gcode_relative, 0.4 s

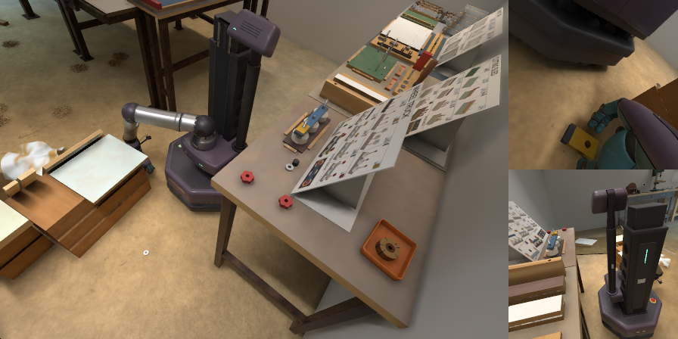R 236 -340 21, 0 0 -100, 9 100 0, 47, tips 15 16 124, 23 78 126, 6 77 125, -10 40 66, -21 39 59. Base. Camera 687 678 1412, -55 -30 -78, -64 75 17

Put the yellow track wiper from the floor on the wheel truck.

G91 G1 X0.1 Y-0.2 Z-4.5 A0.0 B0.0 C0.0 S41.5
M100 (thumb) -0.5 5.6 -0.2
M100 (index) 0.1 -6.5 -0.1
M100 (middle) 0.0 -5.8 -0.1
